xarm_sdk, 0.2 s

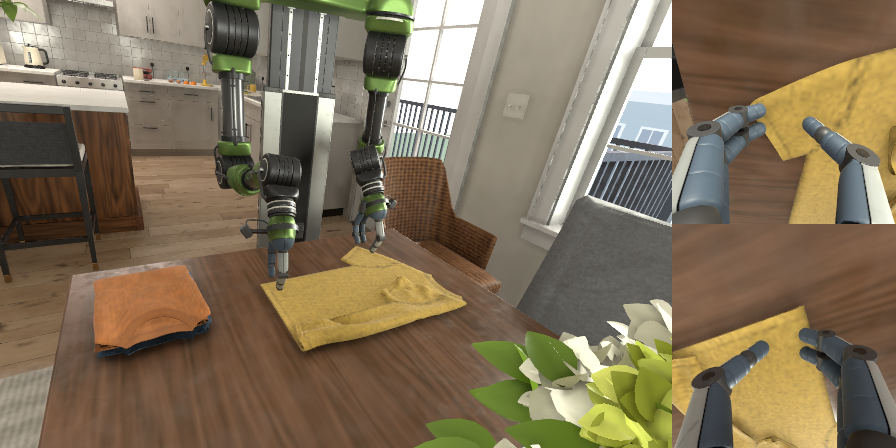R 501 -116 38, -1 0 -100, -100 -3 1, 33, tips 0 -25 145, 12 24 146, -12 25 146. L 340 154 38, -2 -1 -100, 96 29 -2, 40, tips 0 29 146, 12 -28 147, -12 -27 146. Base. Camera 1158 -210 465, -87 28 -39, 26 96 12
right.set_servo_cartesian([500.7, -116.4, 38.1, 179.1, -0.1, -88.5])
right.set_gripper_position(221)
right.move_thumb(0.0, -25.3, 145.4)
right.move_index(11.5, 24.4, 146.4)
right.move_middle(-11.5, 24.6, 146.5)
left.set_servo_cartesian([340.2, 154.4, 38.3, -179.1, 0.1, 106.7])
left.set_gripper_position(269)
left.move_thumb(0.0, 29.4, 145.8)
left.move_index(11.5, -27.9, 146.6)
left.move_middle(-11.5, -27.3, 146.4)
base.move(0.0, 0.0, 0.0)

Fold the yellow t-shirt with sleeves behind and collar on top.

right.set_servo_cartesian([497.7, -117.9, 31.8, 179.2, 0.0, -88.5])
right.set_gripper_position(222)
right.move_thumb(0.0, -26.1, 145.3)
right.move_index(11.5, 24.8, 146.5)
right.move_middle(-11.5, 24.8, 146.2)
left.set_servo_cartesian([337.8, 154.3, 32.2, -179.5, 0.1, 106.7])
left.move_thumb(0.0, 29.4, 146.0)
left.move_index(11.5, -28.3, 146.6)
left.move_middle(-11.5, -27.6, 146.6)
